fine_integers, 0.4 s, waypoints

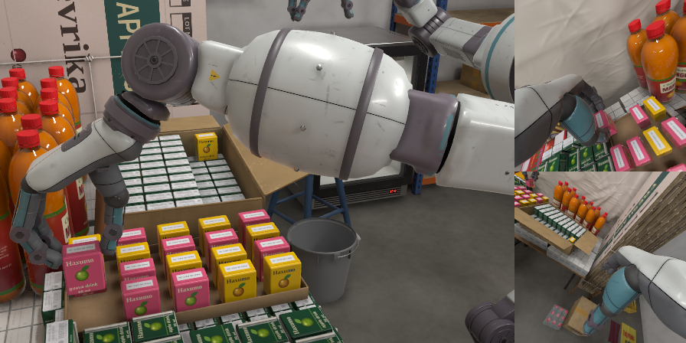R 452 -560 427, 0 0 -100, 100 0 0, 119, tips 21 -14 152, 30 130 154, 6 130 155. L 1056 171 269, 4 0 -100, -100 -4 -4, 42, tips 21 -24 153, 33 -86 154, 9 -86 155. Base. Camera 992 775 622, -24 -88 -41, -96 26 0
45191,-55952,42686,-22209,-22214,0,11900,2130,-1360,15190,2994,12959,15360,575,13026,15451,105595,17110,26854,-22481,21590,-405,4210,2122,-2369,15316,3325,-8648,15414,901,-8588,15459,0,0,0

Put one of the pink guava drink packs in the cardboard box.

45146,-55933,42713,-22212,-22216,-5,11900,2124,-1353,15192,2996,12954,15362,572,13023,15453,94603,6229,28777,-21925,21345,-1230,2722,2234,-3334,15198,3280,-8208,15326,839,-8042,15261,-5,-2,0
